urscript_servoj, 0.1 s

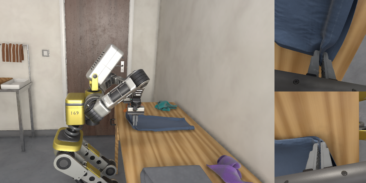R joints 133 12 -120 118 -56 58 -4, 312 -19 817, 0 0 -100, -100 2 0, 5. L joints 110 63 -101 133 101 -89 -22, 318 219 817, 0 0 -100, -100 0 0, 7. Torso joints 224. Base. Camera 50 -1293 1363, 20 95 -24, 98 -19 5
servoj([2.3126, 0.2074, -2.0971, 2.0596, -0.9822, 1.0090, -0.0693]) # right
rq_move(244) # right
servoj([1.9133, 1.1064, -1.7542, 2.3130, 1.7694, -1.5590, -0.3812]) # left
rq_move(239) # left
set_torso([0.224])
set_base([0.000, 0.000, 0.0000])

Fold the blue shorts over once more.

servoj([2.3186, 0.2177, -2.0787, 2.0121, -0.9551, 1.0651, -0.1121]) # right
rq_move(255) # right
servoj([1.9319, 1.0847, -1.7310, 2.2626, 1.8030, -1.5873, -0.4058]) # left
rq_move(243) # left
set_base([0.000, 0.000, -0.0002])
